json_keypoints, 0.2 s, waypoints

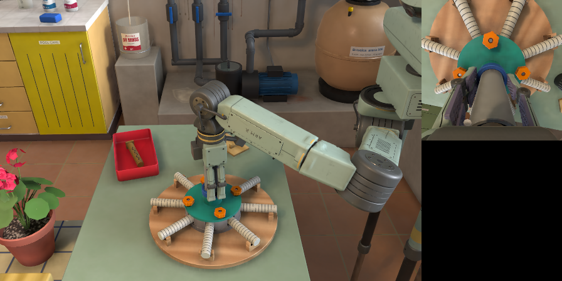R 671 157 112, 0 0 -100, 30 -95 0, 53. Base. Camera 626 929 775, 5 -83 -56, -100 -4 -2
{"arm": {"points": [670.9, 157.5, 232.2, 659.9, 191.7, 112.1, 681.7, 122.3, 112.3]}, "base": [0.0, 0.0, 0.000]}

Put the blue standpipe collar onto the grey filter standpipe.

{"arm": {"points": [670.9, 157.4, 232.2, 660.4, 189.8, 112.1, 681.1, 124.1, 112.3]}, "base": [-0.1, 0.0, 0.000]}
